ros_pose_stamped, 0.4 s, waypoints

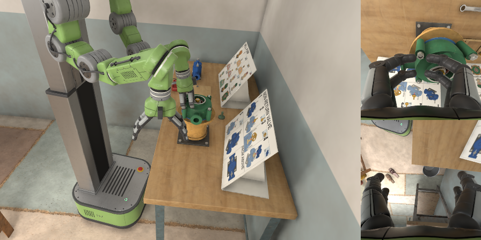R 445 -361 307, 0 -1 -100, 96 28 0, 126, tips 18 -82 142, 18 82 142, -18 82 142, -18 -82 142. L 482 -46 220, 22 3 -98, -17 99 0, 17, tips 19 17 131, 18 -16 130, -18 -16 130, -18 16 131. Base. Camera 619 -922 836, -15 77 -62, 97 23 5
right_pose: {position: {x: 0.4455, y: -0.3608, z: 0.3071}, orientation: {x: 0.602, y: 0.799, z: -0.004, w: 0.002}}
right_gripper: {position: 0.1261}
right_thumb: {thumb_x: 0.0185, thumb_y: -0.0822, thumb_z: 0.1420}
right_index: {index_x: 0.0184, index_y: 0.0820, index_z: 0.1418}
right_middle: {middle_x: -0.0184, middle_y: 0.0823, middle_z: 0.1421}
right_ring: {ring_x: -0.0184, ring_y: -0.0822, ring_z: 0.1420}
left_pose: {position: {x: 0.4821, y: -0.0461, z: 0.2197}, orientation: {x: -0.084, y: 0.990, z: 0.007, w: 0.111}}
left_gripper: {position: 0.0165}
left_thumb: {thumb_x: 0.0187, thumb_y: 0.0165, thumb_z: 0.1309}
left_index: {index_x: 0.0184, index_y: -0.0160, index_z: 0.1305}
left_middle: {middle_x: -0.0184, middle_y: -0.0160, middle_z: 0.1302}
left_ring: {ring_x: -0.0184, ring_y: 0.0155, ring_z: 0.1306}
base: {forward: 0.0000, left: 0.0000, turn_left: 0.000}

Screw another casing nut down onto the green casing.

right_pose: {position: {x: 0.4454, y: -0.3609, z: 0.3070}, orientation: {x: 0.602, y: 0.799, z: -0.005, w: 0.003}}
right_thumb: {thumb_x: 0.0185, thumb_y: -0.0827, thumb_z: 0.1415}
right_index: {index_x: 0.0184, index_y: 0.0817, index_z: 0.1418}
right_middle: {middle_x: -0.0184, middle_y: 0.0822, middle_z: 0.1422}
right_ring: {ring_x: -0.0184, ring_y: -0.0821, ring_z: 0.1422}
left_pose: {position: {x: 0.4750, y: -0.0347, z: 0.2145}, orientation: {x: -0.470, y: 0.875, z: 0.053, w: 0.101}}
left_gripper: {position: 0.0060}
left_thumb: {thumb_x: 0.0187, thumb_y: 0.0105, thumb_z: 0.1309}
left_index: {index_x: 0.0184, index_y: -0.0110, index_z: 0.1305}
left_middle: {middle_x: -0.0184, middle_y: -0.0110, middle_z: 0.1302}
left_ring: {ring_x: -0.0184, ring_y: 0.0103, ring_z: 0.1306}
